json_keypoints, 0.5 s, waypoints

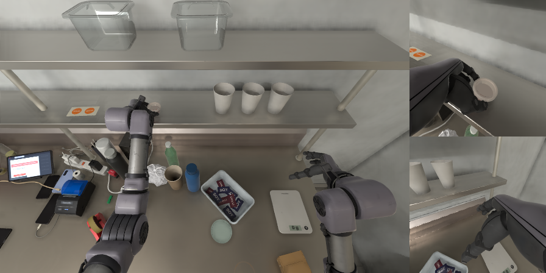R 518 -332 457, 41 41 -82, 71 -71 0, 96, tips 15 -12 123, 26 105 124, 5 106 125, -16 106 122, -40 102 103. L 777 229 476, 50 -49 -71, -70 -71 0, 25, tips 15 -17 124, 23 -70 125, 5 -44 64, -12 -42 56, -27 -39 52. Base. Head 0 52. Camera 236 0 975, 62 0 -78, 0 -100 0
{"right": {"points": [469.4, -381.0, 554.8, 477.2, -290.8, 457.0, 559.4, -372.7, 456.7], "thumb": [15.1, -12.1, 123.1], "index": [25.9, 105.5, 124.4], "middle": [5.0, 106.4, 125.3], "ring": [-16.1, 106.2, 121.7], "little": [-39.7, 102.0, 103.2]}, "left": {"points": [716.9, 288.3, 561.1, 761.4, 212.9, 476.0, 793.3, 245.1, 476.2], "thumb": [14.8, -16.7, 124.3], "index": [22.5, -69.8, 125.3], "middle": [5.0, -44.0, 63.7], "ring": [-11.7, -41.9, 56.5], "little": [-27.5, -38.9, 51.7]}, "base": [0.0, 0.0, 0.000], "head": [0.000, 0.900]}

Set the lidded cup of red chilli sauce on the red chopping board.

{"right": {"points": [469.1, -381.0, 554.6, 476.9, -290.9, 456.8, 559.0, -372.8, 456.5], "thumb": [15.0, -12.0, 123.1], "index": [25.9, 105.4, 124.4], "middle": [5.0, 106.3, 125.3], "ring": [-16.1, 106.2, 121.8]}, "left": {"points": [619.9, 288.5, 574.5, 669.3, 218.3, 489.3, 690.7, 239.8, 489.4], "thumb": [16.8, -34.7, 121.3], "index": [20.5, -52.8, 120.3], "middle": [5.0, -45.0, 62.7], "ring": [-11.6, -42.2, 56.1], "little": [-27.4, -39.7, 50.9]}, "base": [0.1, 0.1, 0.000]}
